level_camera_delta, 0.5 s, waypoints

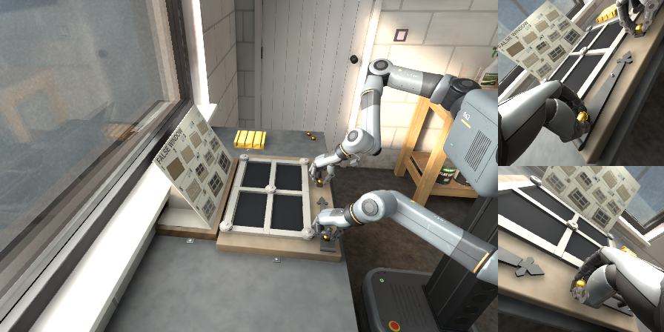R 274 693 892, -1 100 -1, -95 -1 31, 14, tips 17 32 123, 25 60 124, 6 64 124, -13 40 59. L 239 692 614, -1 100 0, 83 1 -55, 15, tips 17 -31 123, 25 -64 124, 6 -62 123, -13 -41 60. Base. Camera 718, -1 57 82, 100 1 0

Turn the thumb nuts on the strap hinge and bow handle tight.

R501499503501567499486t500514495i499492498m500489496r500501498 L499499500500567500485t502480493i499513496m500508496r500498496 B500500500
